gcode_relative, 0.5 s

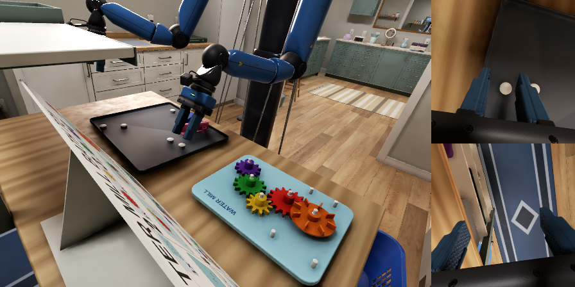R 489 -489 121, 17 -9 -98, -10 -99 7, 94. L 541 100 63, 51 -1 -86, -3 -100 -1, 36. Camera 938 516 377, -69 -51 -51, -64 76 9

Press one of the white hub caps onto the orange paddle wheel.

T2 G91 G1 X-0.5 Y-9.2 Z-2.9 A0.3 B0.0 C-1.2 S35.9
